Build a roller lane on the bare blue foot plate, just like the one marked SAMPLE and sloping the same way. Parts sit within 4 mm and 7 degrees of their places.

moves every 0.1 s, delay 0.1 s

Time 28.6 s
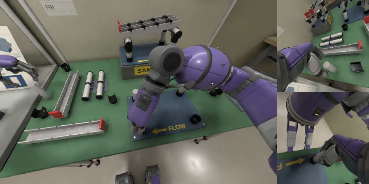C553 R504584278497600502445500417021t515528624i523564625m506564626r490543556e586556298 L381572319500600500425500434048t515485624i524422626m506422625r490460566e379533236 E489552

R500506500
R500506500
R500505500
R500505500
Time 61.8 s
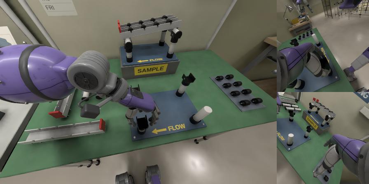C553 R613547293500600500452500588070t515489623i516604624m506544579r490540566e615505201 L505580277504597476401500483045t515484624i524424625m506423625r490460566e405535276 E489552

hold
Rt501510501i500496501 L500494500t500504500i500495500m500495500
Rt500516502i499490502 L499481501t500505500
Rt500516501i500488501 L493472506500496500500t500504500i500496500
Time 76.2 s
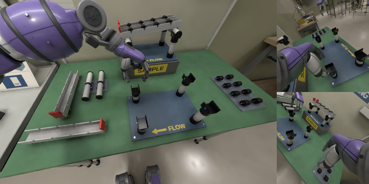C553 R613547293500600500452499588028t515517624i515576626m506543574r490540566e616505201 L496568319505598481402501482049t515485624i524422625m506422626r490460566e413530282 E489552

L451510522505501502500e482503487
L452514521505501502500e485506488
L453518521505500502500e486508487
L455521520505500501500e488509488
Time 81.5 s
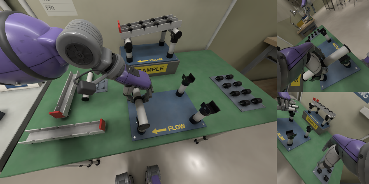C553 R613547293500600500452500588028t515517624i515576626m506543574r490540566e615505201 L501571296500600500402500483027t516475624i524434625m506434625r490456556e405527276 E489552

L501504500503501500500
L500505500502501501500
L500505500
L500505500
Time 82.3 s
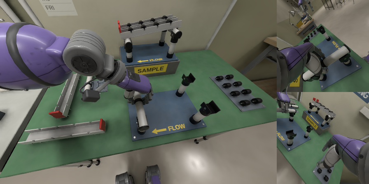C553 R613547293500600500452500588028t515517624i515576626m506543574r490540566e616505201 L501576296499600504401500484027t516475624i524434625m506434625r490456556e405529276 E489552

L500505500
L500505500
L500504500
hold
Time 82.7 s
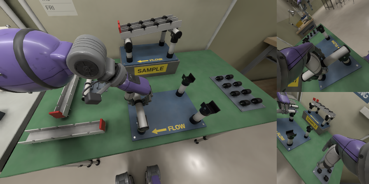C553 R613547293500600500452500588028t515517624i515576626m506543574r490540566e615505201 L501578296499600504401500484026t516475624i524434625m506434625r490456556e405530276 E489552

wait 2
Lt500493499i500503500m500504499
Lt501500500i500501500m500501500
Lt500501500i500499500m500499500
Lt500501500i500498500m500498500
Lt500501500i500497500m500498500
Lt500502500i500497500m500497500
Lt500503500i500497500m500497500
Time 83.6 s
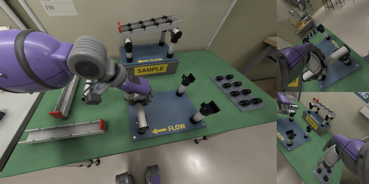C553 R613547293500600500452500588028t515517624i515576626m506543574r490540566e616505201 L501578296499600504401500484032t516478624i524431625m506432625r490456556e405531276 E489552

Li500496500m500496500r500501502
Lt500501500m500497500r500501505
L500494500t499503500i500496500m500495500r500501505
L499481500t499505500i500494500m501494500r500501505
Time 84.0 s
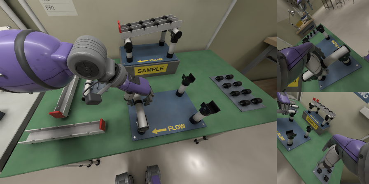C553 R613547293500600500452500588028t515517624i515576626m506543574r490540566e615505201 L501578296499600504401500484039t516480624i524427625m506427625r490458559e405531276 E489552

L493473504r500501505
L479475512r500502504
L467483519t500501500m500499500r500501503
L460492524e479501480
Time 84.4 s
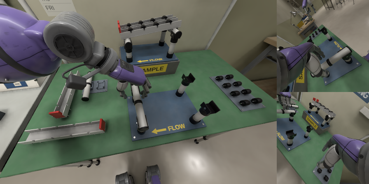C553 R613547293500600500452499588028t515517624i515576626m506543574r490540566e615505201 L493567301499600504401500484049t515485624i524421625m507422625r490460565e400526272 E489552

L457500526499499500500e482504481
L457505526e484506482
L458509525499500500500e488509485
L458513525499500500500e490510487
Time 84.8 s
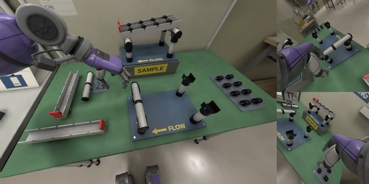C553 R613546293500600500452499588028t515517624i515576626m506543574r490540566e615505201 L477568310500600503401500483049t515485624i524421625m506421625r490459566e394528265 E489552

L458516524e492509489
L459517524
L459517524499499500500
L459517525
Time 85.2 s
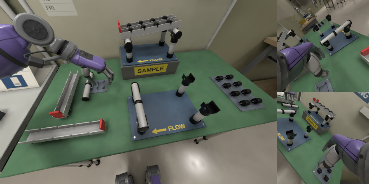C553 R613547293500600500452499588028t515517624i515576626m506543574r490540566e616505201 L459575321500600502401501483049t515485624i524421625m506421625r490459566e391532261 E489552

L459517525
L459517524500500501500
L460517523499500501500
L462517522e508503511
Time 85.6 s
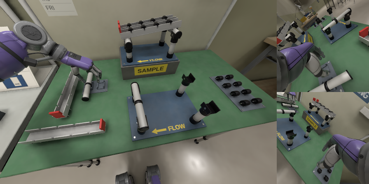C553 R613547293500600500452499588028t515517624i515576626m506543574r490540566e616505201 L441582331501600501401501483049t515485624i524421625m506421625r490459566e391537261 E489552

L469516519
L478514513
L489509507
L496504503
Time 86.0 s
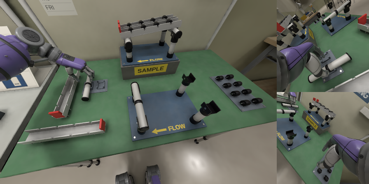C553 R613546293500600500452500588028t515517624i515576626m506543574r490540566e615504201 L429589338500600500401500483049t515485624i524421625m506421625r490459566e395539265 E489552

hold
L500500500
hold
L500503500t500495500i500505500m500505500
L500510500
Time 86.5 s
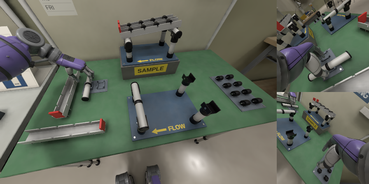C553 R613546293500600500452500588028t515517624i515576626m506543574r490540566e615505201 L428589339500600500401500483049t515485624i524421625m506421625r490459566e395539266 E489552

L500516500t500495500i500505500m500505500
L500519500t500496500i500505500m500505500
L500518500t500496500i500505500m500505500
L500513500t500496500i500506500m500505500
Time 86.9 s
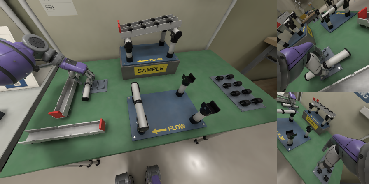C553 R613546293500600500452500588028t515517624i515576626m506543574r490540566e615504201 L429595339500600500401500483037t515480624i524428626m506428625r490459566e396542266 E489552

L500508500t500496500i500506500m500505500
L500504500t500496500i500506500m500500499
Lt500499500i499501500m500501500
Lt500494499i499503499m500503499r500500499
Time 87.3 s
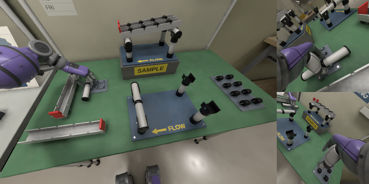C553 R613546293500600500452500588028t515517624i515576626m506543574r490540566e615505201 L429599339500600500401500483029t515476625i524433626m506431625r490459566e396544266 E489552

Lt501489497i499506498m500507498r500500497
L499501500t501486496i499508497m500508497
Lt501489497i499506498m500507498r500500497
Li499507498r500500497
Lt501488497
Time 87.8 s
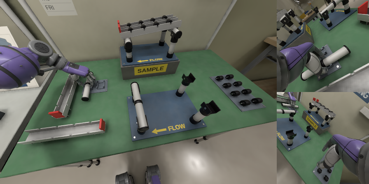C553 R613546293500600500452500588028t515517624i515576626m506543574r490540566e615504201 L429599339500600500401500483027t515474624i524433625m506432625r490459563e396544266 E489552

L501494499r500500497
L504481499
L513470497500500499500r500499497e495484497
L528467493500500498500
